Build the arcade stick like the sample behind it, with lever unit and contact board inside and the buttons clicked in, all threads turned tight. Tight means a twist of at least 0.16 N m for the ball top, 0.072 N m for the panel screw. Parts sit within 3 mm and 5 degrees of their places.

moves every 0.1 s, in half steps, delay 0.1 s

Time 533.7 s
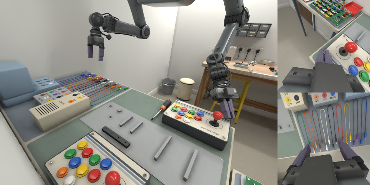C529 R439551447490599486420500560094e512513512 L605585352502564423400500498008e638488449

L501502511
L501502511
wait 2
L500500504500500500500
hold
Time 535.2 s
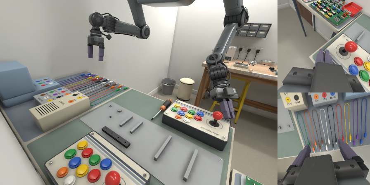C529 R439551447490599487420500560094e512513512 L605585353502563422400500498008e638488449

hold
L495496504502502499525
L477484522509508500500
L453472540513514500500
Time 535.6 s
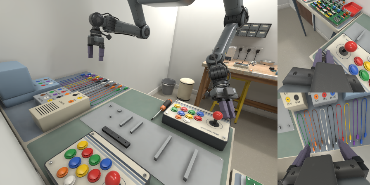C529 R439551447490599487420500560094e512513512 L605584353501563423400500498015e638488449

L422474559519524498500
L401482571523532498500
L394482574525536497500
L394484574526536494500e507496492
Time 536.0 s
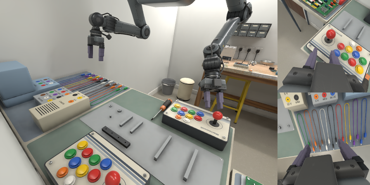C529 R439551447490599487420500560094e512513512 L589579365490574433401500515043e642482451

L392484575525536493500e497510493
L394484576523536492500e485520501
L397484577524536489500e470532507
L402484573521534488500e457540511
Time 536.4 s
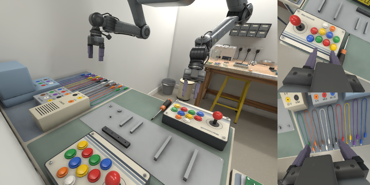C529 R439551447490599487420500560094e512512512 L566575382479585453409500542043e641483451

L419486558517526490500e453540513
L444490542512520492500e459530512
L473494522507510497500
L492498506
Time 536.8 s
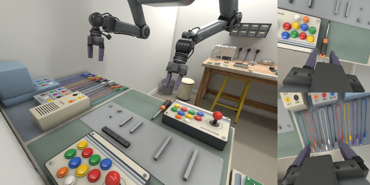C529 R439551447490599487420500560094e512512512 L548572395477592469420500560043e632491454

L500500500500500500500
hold
hold
hold
L500508496488500508500
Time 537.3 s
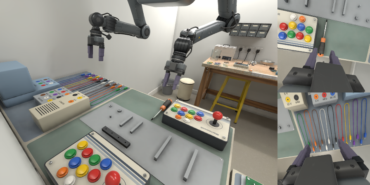C529 R439551447490599487420500560094e512512512 L547572396477593470420500560043e631492454

L498514490475500518500
L496520491464500528500
L493520490454500535500
L494520492452500538500
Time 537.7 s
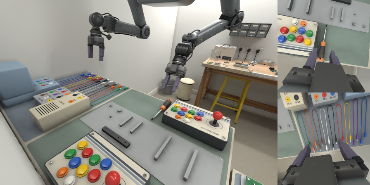C529 R439551447490599487420500560094e512512512 L546575394467583455420500560043e635489453

L494520492452500538500
L494518492452500538500
L494516492452500538500
L497516493451500536500
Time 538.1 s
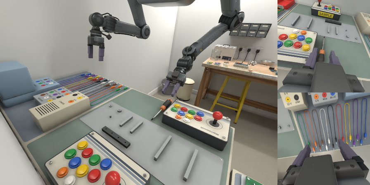C529 R439551447490599487420500560094e512512512 L545580392448549431420500560043e633491452

L497520495454500535500
L497546499466502527500
L499572498479502516500
L498566501490500507500
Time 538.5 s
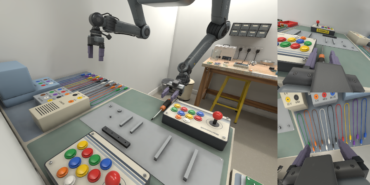C529 R439551447490599487420500560094e512512512 L545586391440511421420500561043e617503452

L499546503498500501460
L504524503502500499460
L504508500501500497460
hold
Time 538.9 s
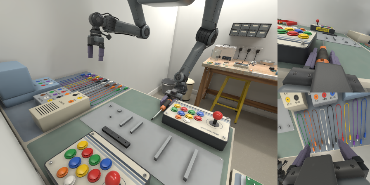C529 R439551447490599487420500560094e512512512 L544596391439505421421499561043e604510448

L500500500500500500500
L500500500500500500490
L500500500500500500490
L500500500500500500490
hold
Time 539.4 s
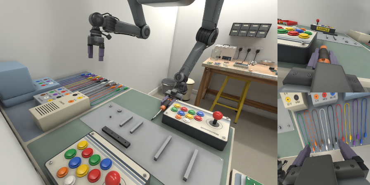C529 R439551447490599487420500560094e512512512 L545596391439506421421500561033e604510448

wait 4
R500496500 L500496500
R500486500e500488500 L500486500e500486500
R500472500e500470500 L500472500e497472499
R500460500e500460500 L498460501e500460500
R500450500e498460501 L499450498e509454505
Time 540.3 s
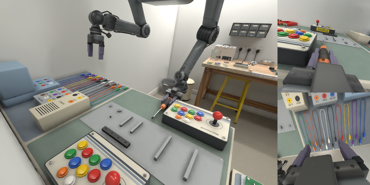C529 R439548447490599487420500560094e512509512 L545593391439506421421500561033e605507448

R500450500e496460500 L500448500e511454504
R500458500e498460501 L501456502e503458501
R500462500e500460500 L500462500e497462499
R500460500e500460500 L500460500e500460500
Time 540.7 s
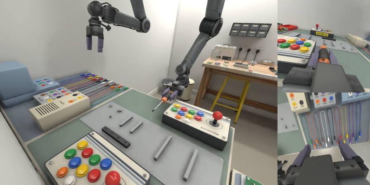C529 R439537447490599487420500560094e512501512 L545583391439506421421500561033e606497449

R500460500e500460500 L500460500e500460500
R500462500e500460500 L500460500e497460499
R500462500e502460499 L500460500e497460499
R500460500e502460499 L500460500e498460501
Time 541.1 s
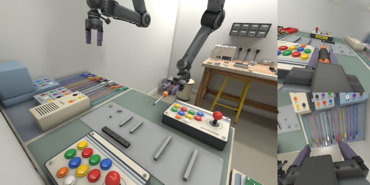C529 R439529447490599487420500560094e512492512 L545574391439506421421500561033e606488449

R500466500e502460499 L500464500e492464497
R500478500e504462500 L498476501e484472494
hold
hold
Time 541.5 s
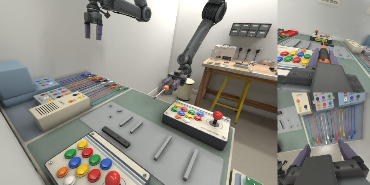C529 R439522447490599487420500560094e512483512 L544566391439506421421500561033e605480448

hold
L502498499
hold
L503496501506500504500
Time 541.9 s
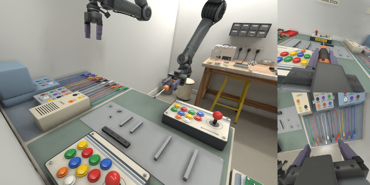C529 R439522447490599487420500560094e512482512 L544567391439506421421500561033e604480448

L511488506526498512500
L520476510547494520500
L527468516564488527500
L529462515575480533500
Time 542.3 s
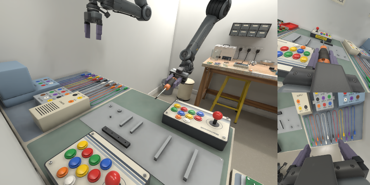C529 R439521447490599487420500560094e512482512 L547564392440516421420482557033e613475452

L527460511579474536500
L525460506578468534500
L521464503576462530500
L518466500575456529500
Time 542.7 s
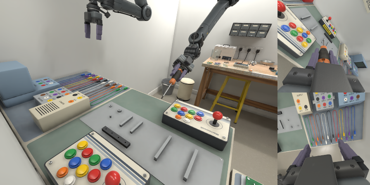C529 R439521447490599487420500560094e512482512 L553556395447547430423438516033e628458462

L517470499572450526500e506458531
L515472495569444520500e495472527
L513476494568440517500
L512480492563434512500
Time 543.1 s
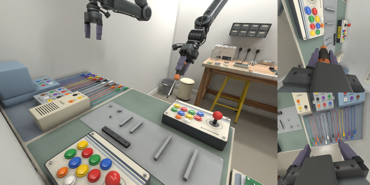C529 R439522447490599487420500560094e512483512 L557549395459573446443433453033e629448469

L511486490561430507500
L508490489557428504500
L507492488553426499500
L507496488549424492500e437564483
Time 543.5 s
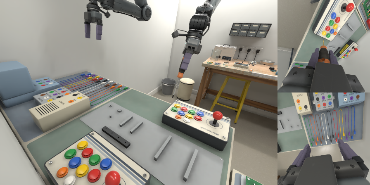C529 R439521447490599487420500560094e512483512 L559546393476592468485464408033e619451474

L504502485545422488500e473580442
L503506488538430487500e509582403
L501514493527448487500
L504518494517468490500
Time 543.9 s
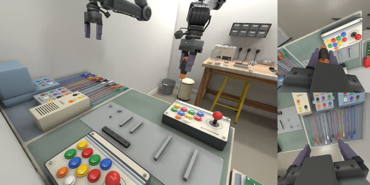C529 R439521447490599487420500560094e512482512 L560546390494600493538495408033e612467464

L503514496508484494500
hold
hold
hold
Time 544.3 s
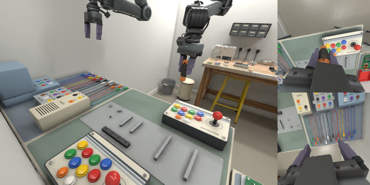C529 R439521447490599487420500560094e512482512 L560548389500600500552500415033e614473455

L500504500
L499510498497500499500
L499512498
L502510499499508498500
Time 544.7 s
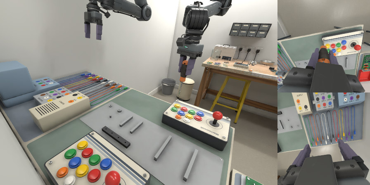C529 R439521447490599487420500560094e512482512 L560549389500600499552500415033e614473455

L500508500500550500500
L501504497500592500500
L499504498498610501500
L499504498498616501500
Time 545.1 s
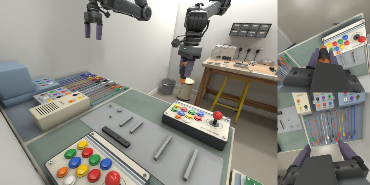C529 R439521447490599487420500560094e512482512 L560551389500600500519500402033e614472456

L499504498497614499500
L499504498498616501500
L499504498498616501500
L499504498497608499500
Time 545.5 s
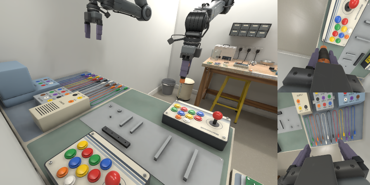C529 R439522447490599487420500560094e512482512 L560551389499600500437499422033e616471456

L499504498497566499500
L499504498498524501500
hold
hold
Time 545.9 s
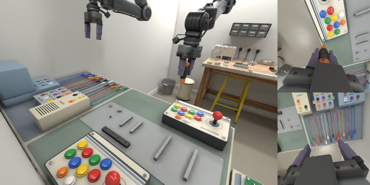C529 R439521447490599487420500560094e512482512 L560551389499600500407499464033e617471455

L500504500498548501500
L500504500498596501500
L497504499500612500500e511514468
L496504500499614498500
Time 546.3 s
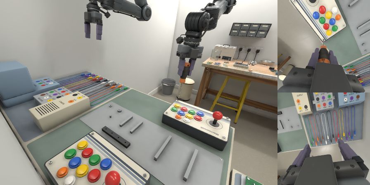C529 R439521447490599487420500560094e512482512 L560551389499600500400499499033e617472454

L498504501498614501500
L499502503498616501500
L500502500498614501500
L498504501500616500500
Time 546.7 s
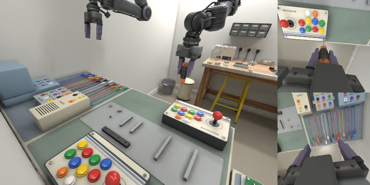C529 R439521447490599487420500560094e512482512 L560551389500600501434499575033e620475446

L498504501500614500500
L500504500501616502500
L501504502499616503500
L501504502498616501500
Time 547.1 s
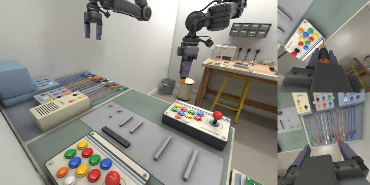C529 R439521447490599487420500560094e512482512 L560551389501600501515499599033e621478435

L500502500500614500500
L500502500500606500500
L501496502498568501500
L502492499498516501500e508492470
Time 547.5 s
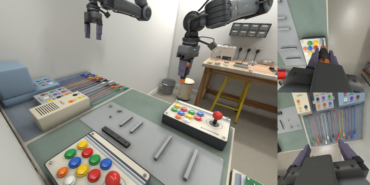C529 R439521447490599487420500560094e512482512 L560551389501600501584499554033e631475411

L497492499500456500500e485512520
L497496499500408500500e473520564
L499500503500388500500
L500500500500386500500
